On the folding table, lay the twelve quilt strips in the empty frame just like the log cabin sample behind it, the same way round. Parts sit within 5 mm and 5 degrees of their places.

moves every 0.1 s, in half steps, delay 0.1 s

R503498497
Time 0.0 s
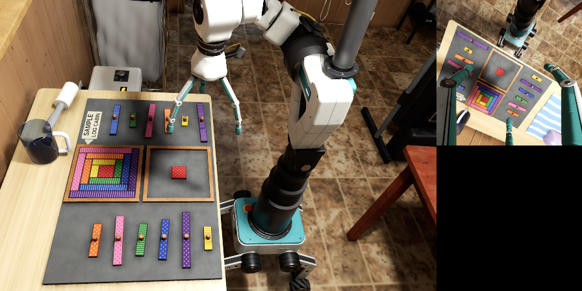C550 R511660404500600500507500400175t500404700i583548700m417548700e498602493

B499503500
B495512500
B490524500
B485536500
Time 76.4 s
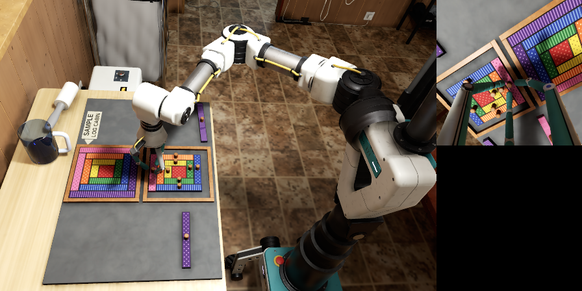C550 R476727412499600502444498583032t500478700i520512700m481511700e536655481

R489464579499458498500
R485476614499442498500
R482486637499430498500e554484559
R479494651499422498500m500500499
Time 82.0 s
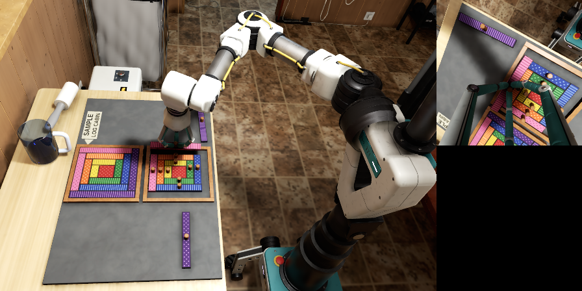C550 R493722432499598520507520402009t500492700i509505700m488507700e546650493

R505530503500494500500
R505538503502494499500
R504534501
R501522498
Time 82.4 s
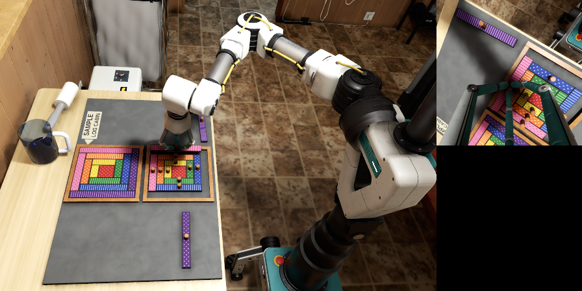C550 R493727433499598521509521403009t500492700i509505700m488507700e547652493

R503512495
R500506494
R500502494498500501500
R499502498487500500500
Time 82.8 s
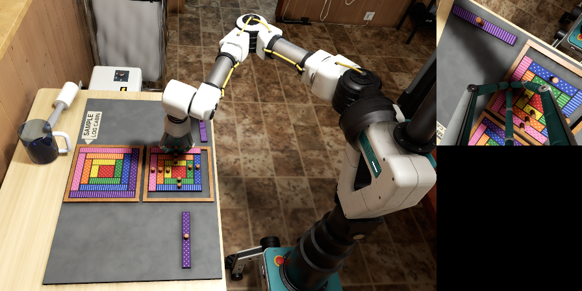C550 R493729433499598521510521403009t500492700i509505700m488507700e547653493

R499504504477500499500
R499506511468500499500
R500506513466500498500
R500504508473500500500
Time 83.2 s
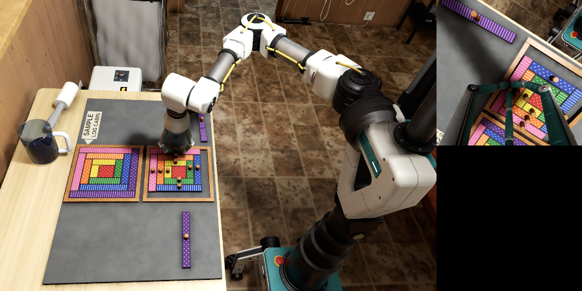C550 R493731433500600507510507401009t500492700i509505700m488507700e553654498

R501500504
hold
hold
hold
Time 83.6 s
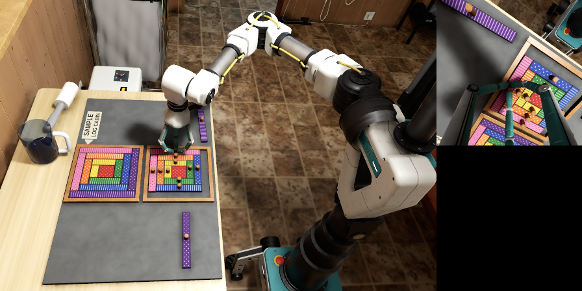C550 R493731433499600500510500401009t500492700i509505700m488507700e556654500

hold
Rt500502499i498499499m503499499
R502500499t500501500i500500501m501500500
Rt500499500i501500500m499500500
R501496498t500498500i501501500m498501500
R501488498t500497500i502501500m498501500
R503476497t500497500i503502500m498502500
R503460491500498500500t500490500i507504500m493504500e495482497
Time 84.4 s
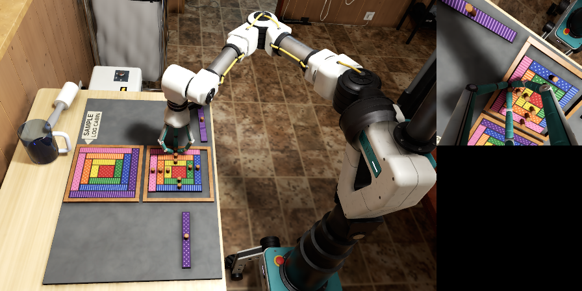C550 R493730433500600500510500400015t500488700i512507700m486508700e556654500

R506450477500496500500t500488500i509505500m491505500
R510454443500490500500m494503500
R517464407502484499500m499500500
R525478369502476499500
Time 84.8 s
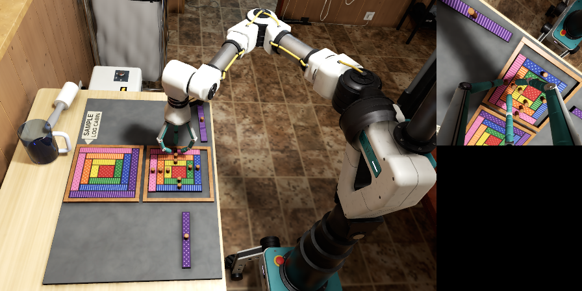C550 R494724427499600500514500401035t500477700i520512700m478513700e552651498

R529488343500472500500e416502423
R533494327500468500500
R533496320500468500500
R534496318500466500500
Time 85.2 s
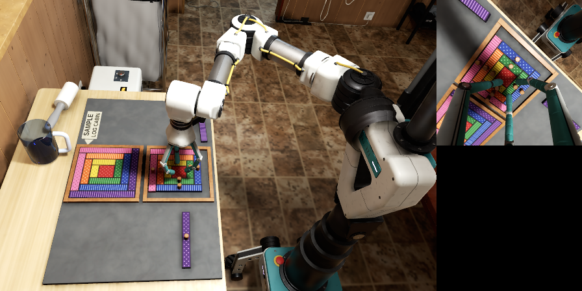C550 R497722405500600500528500404035t500476700i521512700m479512700e542652488

R534498316500466500500
R534498318500466500500e420506363
R533498322498468501500e430502360
R529502343498472501500
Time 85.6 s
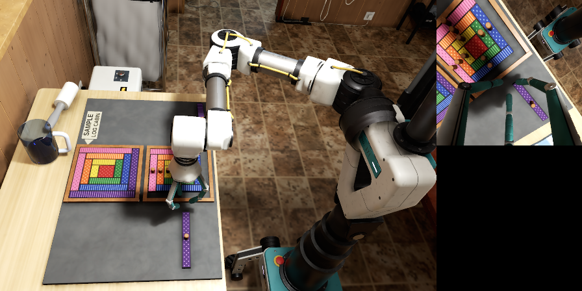C550 R503722373500600501547501412035t500476700i521512700m479512700e524653461

R527506370498476501500
R519512411
R513514448498490501500
R507514475
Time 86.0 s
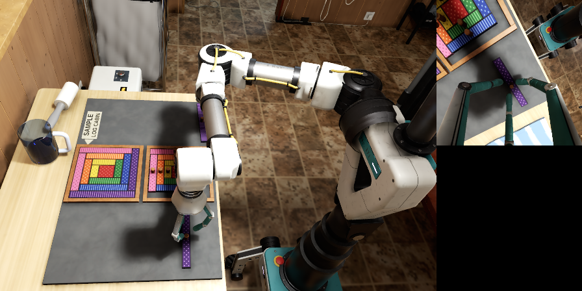C550 R506724357500600500555501417035t500476700i521512700m479512700e519653448

R503512491
R501508496500500500500
hold
hold
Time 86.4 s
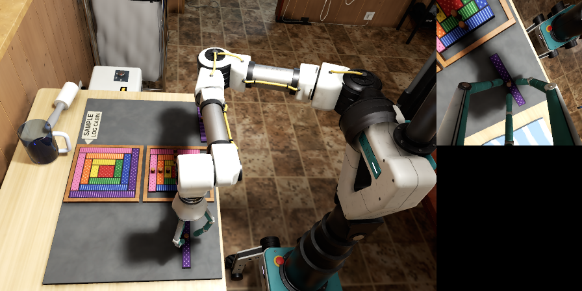C550 R506726355500600500556500417035t500476700i521512700m479512700e519655446

hold
R504498499
hold
R504500499t500504500i496498500m503498500
R502510499t500506500i494497500m505497500
R501522502t500506500m505497500
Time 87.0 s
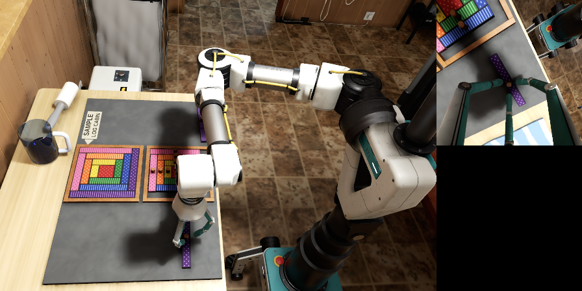C550 R506726355500600500556500417033t500477700i520512700m480511700e519655446

R501528502t500506500i494497500m505497500
R500526500t500506500i495497500m505497500
R502516499t500506500i495496500m505497500
Rt500506499i495496499m505497499
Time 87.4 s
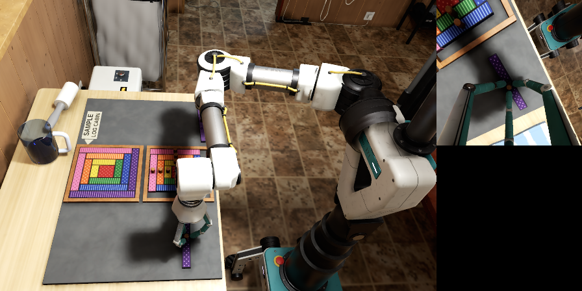C550 R506730356500600500556500417014t500487700i511507700m487507700e519658446

Rt500506499i494497499m505497499
Rt500503499i496498499m503499499
R501500498t500505498i493496497m506497497
R501498498
R501486498m506497498
R502472499i494497498
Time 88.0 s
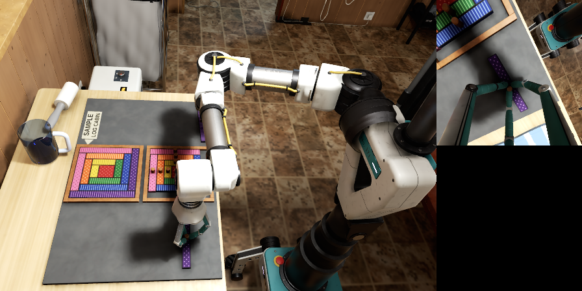C550 R506731356500600500556500417009t500490699i509505700m489506699e519658446

R504452507
R506442521499500498500
R511446555500500494500
R517458591501500489500e529474587
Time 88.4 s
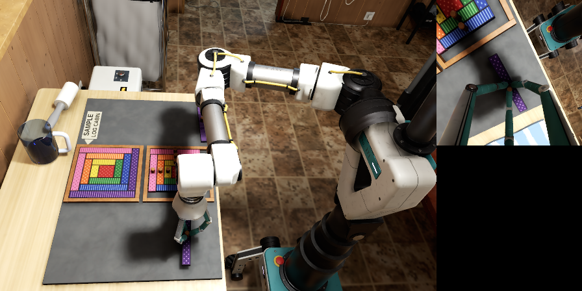C550 R507724357500600500556500417009t500490699i509506700m489506699e520654450

R523472631502500487500
R528484659502500485500
R533494674501500483500
R534498680502500480500
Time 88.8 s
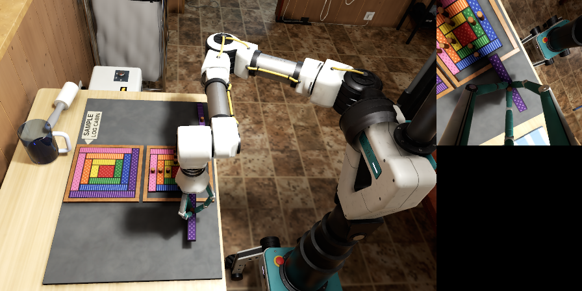C550 R510720378507600500556496417009t500490699i509506700m489506699e528652470

R534500678502500480500e600492637
R530502666503500482500
R527504636502500485500
R520508600503500489500
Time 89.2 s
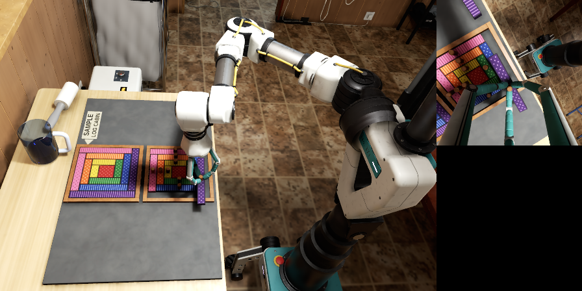C550 R514720402515599501556492417009t500490699i509506700m489506699e540651486

R514508560
R507508529
R505504511
hold
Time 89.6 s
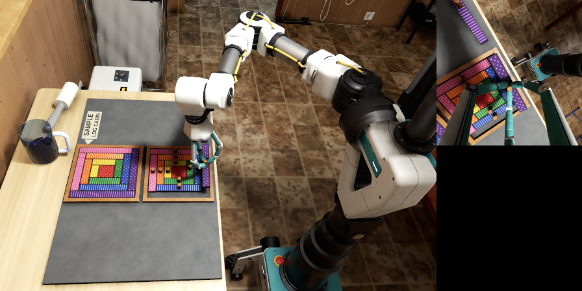C550 R517722416520598501555490417009t500490699i509506700m489506699e548651494

hold
hold
R502516499499498498500
R500532500497494497500
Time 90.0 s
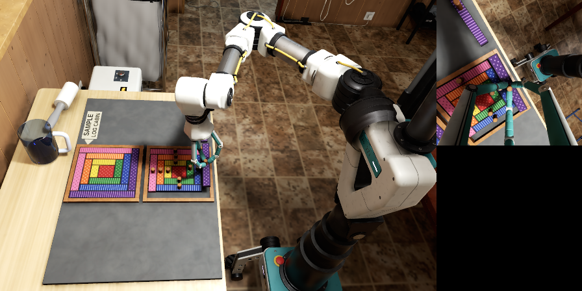C550 R517723416521598502555490417009t500490699i509506700m489506699e548652494

R501538502
R500534500
R500522500
R499512498
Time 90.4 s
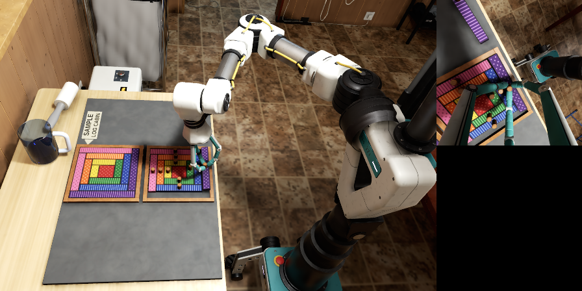C550 R517729417522598501557488419009t500490699i509506700m489506699e549654494

R496504499t500504499i494495497
R496502499501500504500
R502502499500500513500
R509504501499500523500
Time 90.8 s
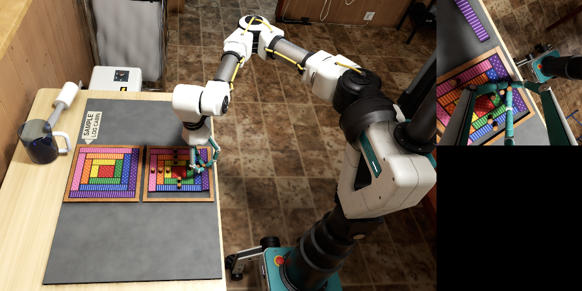C550 R516730417520598501557489419009t500490700i509505700m489506699e549655494

R515506502497500532500
R517506501498500534500
R512504498497500526500
R508500498
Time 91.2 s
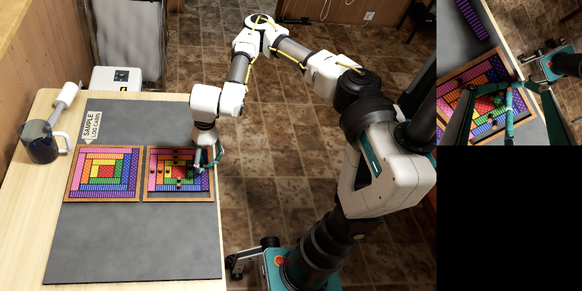C550 R517731417504600500559498419009t500490700i509505700m489506699e555656499

hold
hold
R501498498501500502500
hold
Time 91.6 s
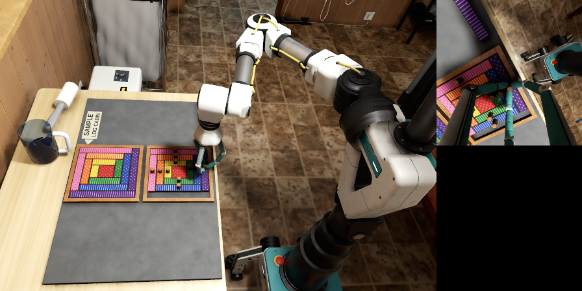C550 R517731417501600499558499419009t500490700i509505700m490506699e556656500

hold
R501500498t500503499i495497498m505498498
Rt500501500i498499500m502499500
Rt500499500i501500500m499500500
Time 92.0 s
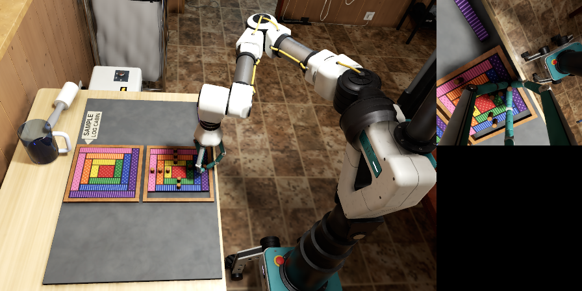C550 R517731417501600499558499419009t500490700i510505700m490506699e556656500

R502496499t500499500i501501500m498501500
R502488499t500498500i501501500m498501500
R502476499t500497500i502501500m498501500
R502462506t500494500i505503500m495503500e509476508
R500452515t500489500i509505500m491505500
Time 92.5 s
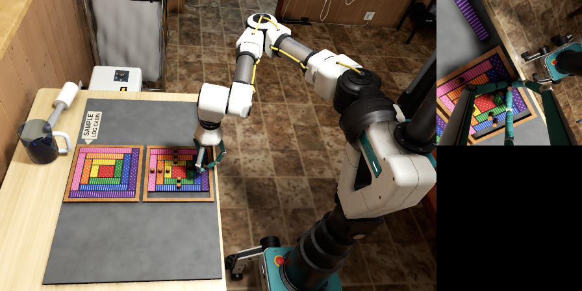C550 R517729417501600499558499419015t500487700i512507700m487507700e556655500

R501456544m494504500
R498464574500498500500
R497478607
R494488631
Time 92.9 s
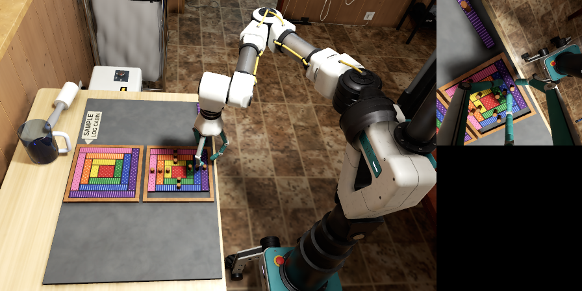C550 R517724422500600499559499419034t500477700i520511700m480512700e560651503

R494494644
R493496649502498501500
R493496649
R495498646
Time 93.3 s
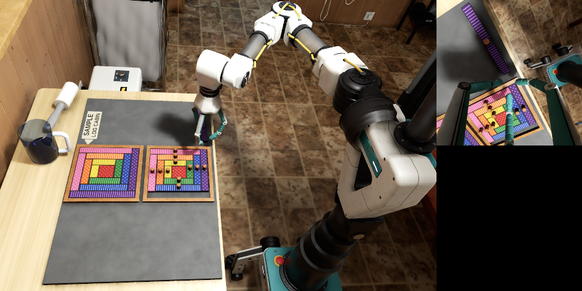C550 R515723447501600499560499420034t500476700i520512700m480512700e581649513

R496500631
R497504607
R500510573
R498514542
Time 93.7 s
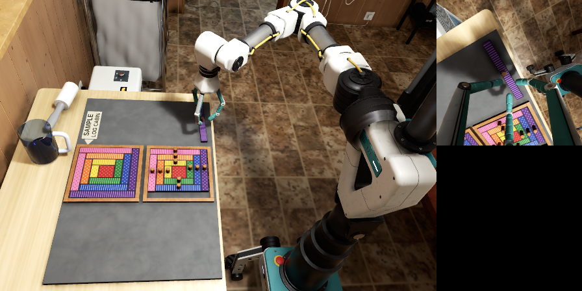C550 R514723465500600499560499420034t500476700i520512700m480512700e591647516

R500514519
R502512506
hold
hold
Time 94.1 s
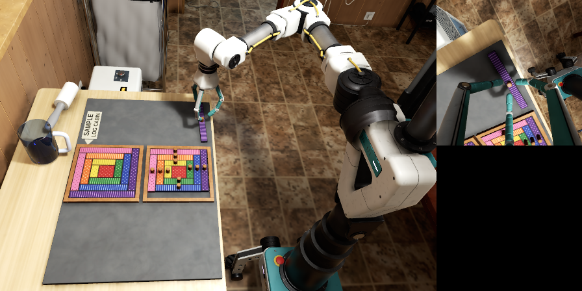C550 R514725471500600500560500420034t500476700i520512700m480512700e593647517

R501500498
hold
R501498498
hold
R501498498t500504500i496498500m503498500
R501510496t500506500i495497500m505497500
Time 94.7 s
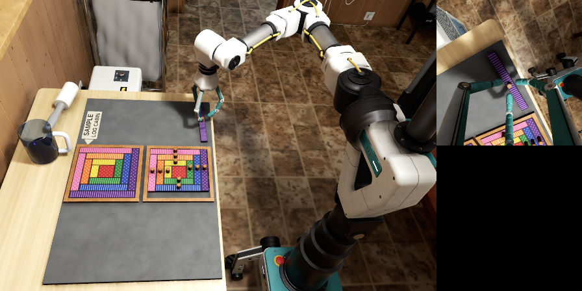C550 R514726471500600500560500420034t500476700i520512700m480512700e593647517

R500522494501498502500t500506500i495497500
R500526494t500506500i495497500m505497500
R501524496t500506500i495497500m505497500
Rt500506500i495497500m505497500
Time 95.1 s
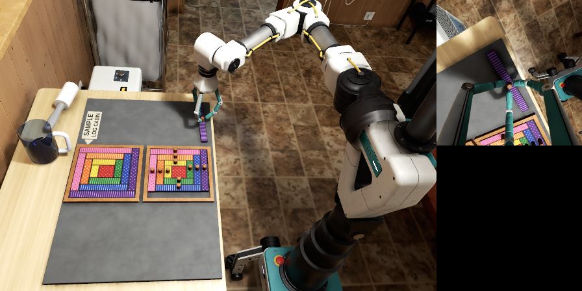C550 R513729470500600500560500420021t500484700i515508700m485509700e593648516

Rt500506500i495497500m505497500
Rt500506500i494497500m505497500
Rt500502499i496498498m503498499
Rt500504498i493496497m506496497
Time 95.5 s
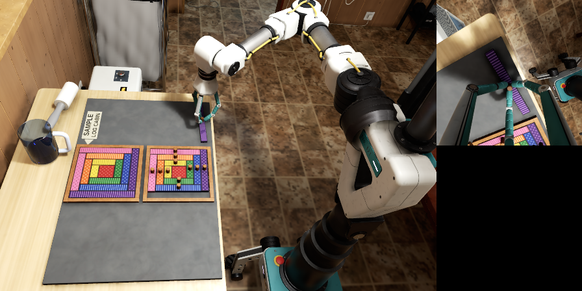C550 R513731470500600500561500420010t500489700i510506700m490506700e593648516

hold
R502486499
R501472498m505497498
R500452492500504500500
R497440478498512499500
R493444450495530497500
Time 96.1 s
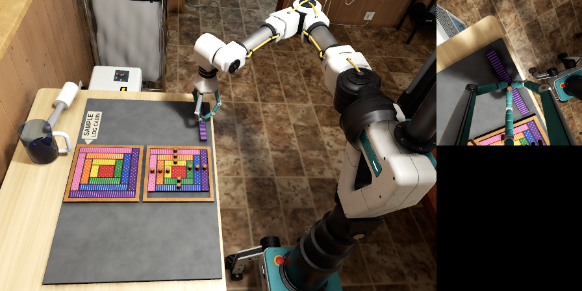C550 R513728470499600500560501420009t500490700i510505700m490505700e593647516

R485456417493548496500
R479472383492568494500e418504477
R474484360491582492500e403504471
R471492346491592490500
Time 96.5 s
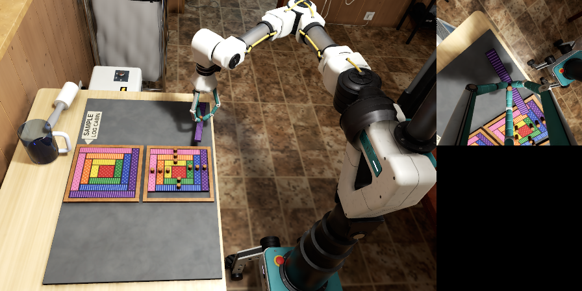C550 R511721460501600497542497409009t500490700i510506700m490505700e586648515

R470494342490596488500
R472496339490598488500
R471498337491598486500
R471498337491598484500
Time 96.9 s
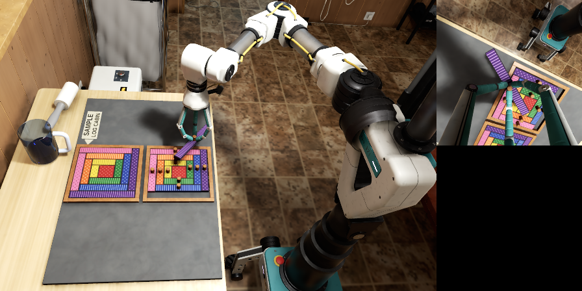C550 R506720432504599490486491401009t500490700i510506700m490505700e563650505

R471498337492596481500e394510426
R472498341492594481500
R475498351495590483500
R479500377495574485500m506498498
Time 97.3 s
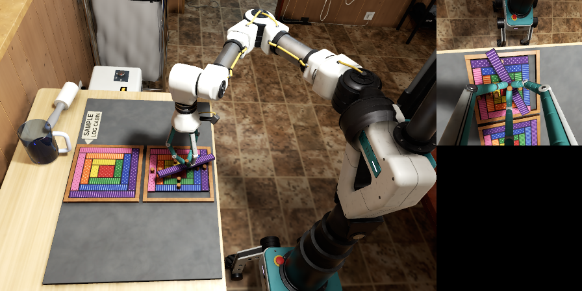C550 R502720410506599485444491418009t500490700i510506700m490505700e550651496

R484502409496556489500
R491502444496534493500
R497500470497518497500
hold
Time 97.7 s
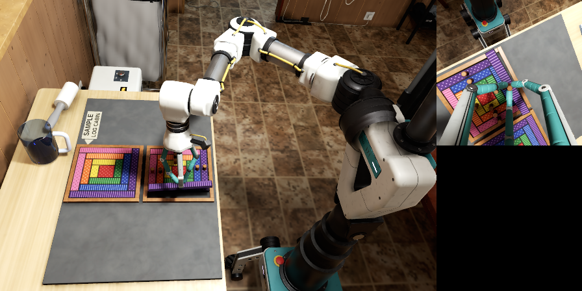C550 R499721393508598481419495442009t500490700i510506700m490506700e540653486

hold
hold
hold
R502516499
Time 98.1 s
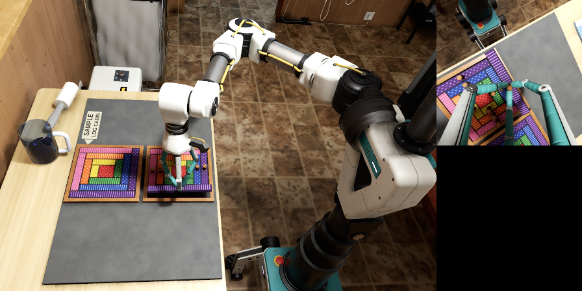C550 R499721391508598479417495445009t500490700i510506700m490506700e539653485

R502534501498498499500
R502542501
R502536499
R498522499
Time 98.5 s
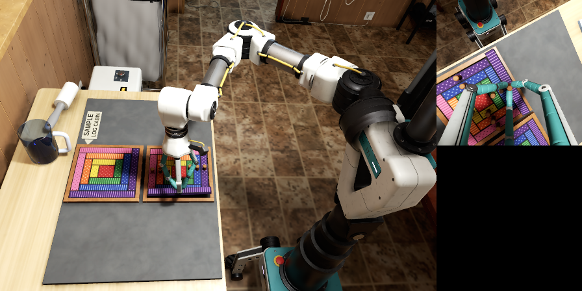C550 R499725392509597479417495444009t500490700i510506700m490506700e540655486

R495512497501500502500
R498508499500500508500
R504508499500500513500
R508506500500500513500
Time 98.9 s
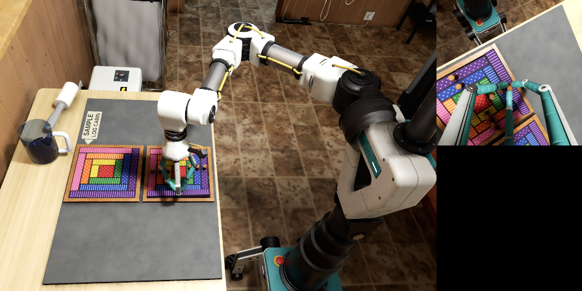C550 R498728392507597479417494444009t500490700i510505700m490506700e540657486

R507504502
R505502503
R503502503502500501500
R504502499511500501500e488490487
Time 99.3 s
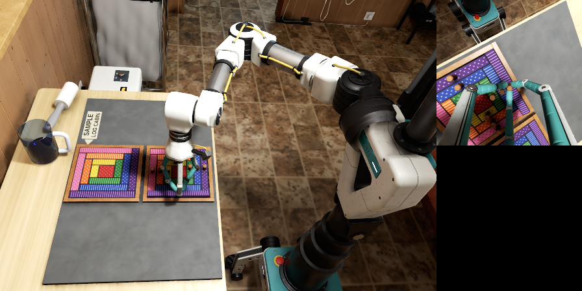C550 R498729392502598478418490444009t500490700i510505700m490506700e542657487

R504504493523500501500
R502504487532500503500
R503506482535500504500
R502502487526500503500
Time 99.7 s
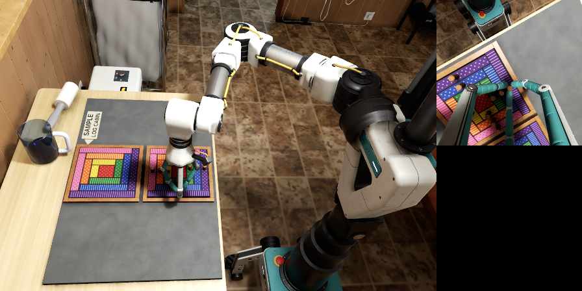C550 R499730392502599490418496443009t500490700i510506700m490506700e538656483

hold
hold
R502498499502500501500
hold
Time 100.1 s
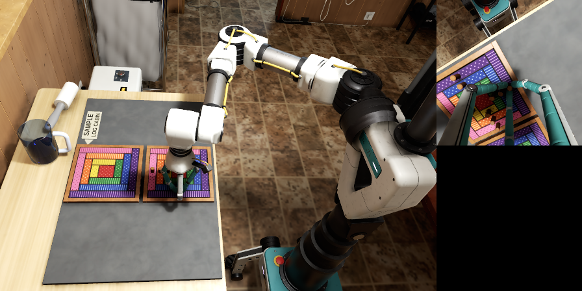C550 R499731392501600498418500443009t500490700i510506700m490506700e533655477

hold
R501500498t500503499i495498498m504498498
Rt500501500i498499500m501499500
Rt500499500i501500500m499500500
R501496498t500499500i501501500m499501500
R501492498502500501500t500498500i502501500m499501500
R503482497t500497500i502501500m498502500
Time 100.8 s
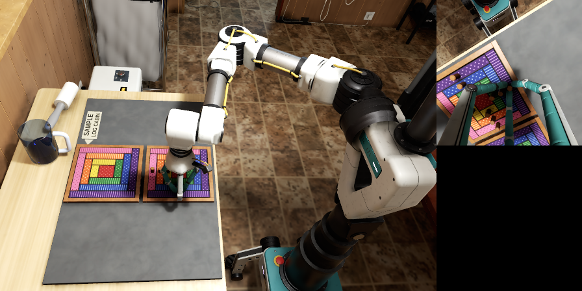C550 R498731392501600499418500443012t500488700i511506700m489506700e533655477

R503460497t500494500i505503500m495503500
R504436499t500490500i508505500m491505500
R502408506t500486500i512507499m488507500
R502388512t500484500i514508499m486508500
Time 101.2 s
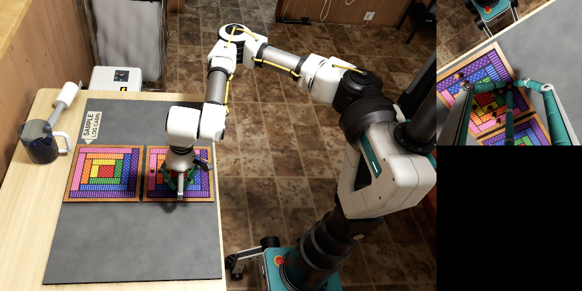C550 R499725392500600500418500443029t500479700i518510700m482511700e533651477

R501374523t500483500i515509500m485508500e512436517
R501370531t500483500i515509500m485508500
R502380539t500483500i515509500m484509500
R500396540t500484500i515509500m484509500
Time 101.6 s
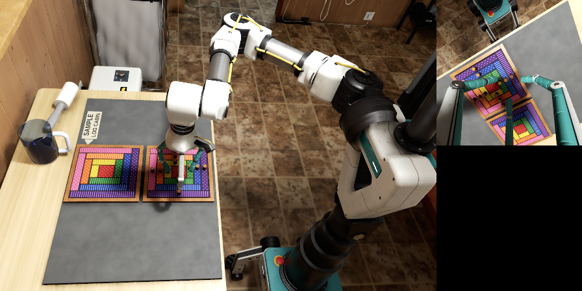C550 R498709395500600499418499443067t500460700i534520700m466520700e534644479

R500424535t500484500i515509500m485509500
R500450527t500485500i514508500m487508500
hold
Rm496502499
